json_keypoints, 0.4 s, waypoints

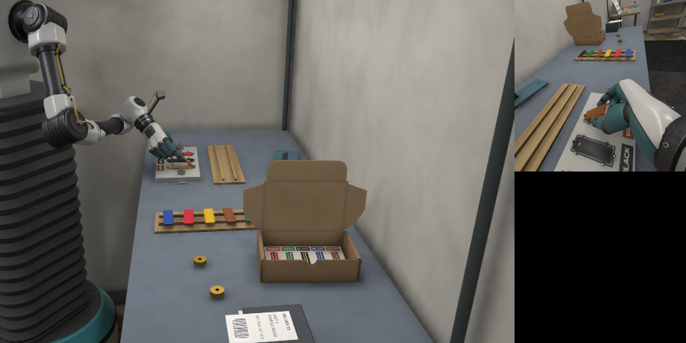R 221 -519 60, 41 -58 -71, -80 -60 2, 12, tips 16 28 125, 16 66 125, 6 44 67, -10 41 60, -22 40 54. Base. Camera -1078 -1493 652, 82 43 -37, 48 -88 3
{"arm": {"points": [171.7, -449.9, 144.4, 234.0, -509.6, 59.5, 208.7, -528.4, 60.1], "thumb": [15.5, 28.4, 124.6], "index": [15.5, 66.0, 125.5], "middle": [6.5, 43.8, 67.2], "ring": [-9.8, 40.8, 59.7], "little": [-21.5, 40.4, 54.0]}, "base": [0.0, 0.0, 0.000]}

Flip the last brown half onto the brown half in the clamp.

{"arm": {"points": [165.6, -441.8, 129.8, 223.2, -505.0, 45.0, 207.1, -517.0, 45.4], "thumb": [15.6, 31.8, 124.0], "index": [15.8, 62.4, 124.8], "middle": [6.5, 43.8, 67.4], "ring": [-9.9, 41.0, 59.6], "little": [-20.9, 40.4, 53.7]}}
